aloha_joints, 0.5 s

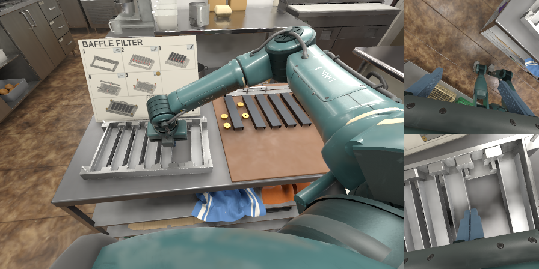R joints 93 31 -116 100 -113 69 103, 507 -157 24, 31 -15 -94, -44 -90 0, 1. L joints 100 70 -78 127 -74 105 -121, 337 277 239, 0 1 -100, 0 -100 -1, 110. Torso joints 413. Base. Head -30 46. Camera 99 -40 492, 60 -35 -72, -50 -87 0
[1.740, 1.221, -1.353, 2.210, -1.297, 1.840, -2.110, 1.00, 1.619, 0.542, -2.019, 1.743, -1.981, 1.201, 1.804, 0.01, 0.413, 0.000, 0.000, 0.000, -0.525, 0.804]

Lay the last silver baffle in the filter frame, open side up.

[1.741, 1.221, -1.354, 2.210, -1.297, 1.840, -2.110, 1.00, 1.621, 0.542, -2.018, 1.745, -1.979, 1.203, 1.804, 0.14, 0.413, 0.000, 0.000, 0.000, -0.524, 0.804]
